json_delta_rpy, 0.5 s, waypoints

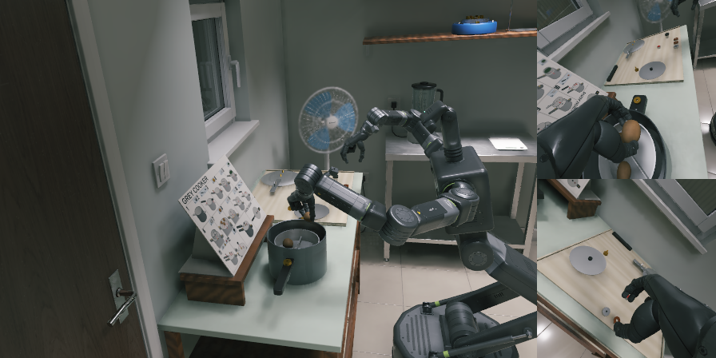R 462 -256 202, 0 0 -100, 99 13 0, 46, tips 15 16 124, 24 77 125, 6 77 125, -10 40 66, -21 39 60. L 584 321 206, -14 -11 -98, -61 79 -1, 35, tips 15 -21 124, 24 -72 125, 6 -69 125, -10 -43 56, -22 -41 51. Base. Camera 348 1667 911, 25 -89 -38, -97 -24 -7

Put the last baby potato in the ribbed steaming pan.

{"right": {"position": {"x": 0.4, "y": 0.0, "z": 0.6}, "rotation": {"roll": 0.1, "pitch": 0.0, "yaw": 0.0}, "thumb": {"thumb_x": 0.1, "thumb_y": 0.2, "thumb_z": 0.0}, "index": {"index_x": 0.0, "index_y": 0.4, "index_z": 0.0}, "middle": {"middle_x": 0.0, "middle_y": -0.3, "middle_z": 0.0}, "ring": {"ring_x": 0.0, "ring_y": -0.1, "ring_z": 0.0}, "little": {"little_x": 0.2, "little_y": 0.0, "little_z": 0.1}}, "left": {"position": {"x": 2.8, "y": 15.0, "z": -11.0}, "rotation": {"roll": 0.4, "pitch": 0.0, "yaw": 0.0}, "grip": 0.21, "thumb": {"thumb_x": 1.0, "thumb_y": -10.0, "thumb_z": -1.0}, "index": {"index_x": -1.0, "index_y": 7.1, "index_z": -1.3}, "middle": {"middle_x": 0.0, "middle_y": 3.0, "middle_z": -1.0}, "ring": {"ring_x": -0.5, "ring_y": 0.5, "ring_z": 0.3}, "little": {"little_x": 0.4, "little_y": 0.0, "little_z": 0.1}}, "base": {"forward": 0.1, "left": 0.2, "turn_left": 0.0}}
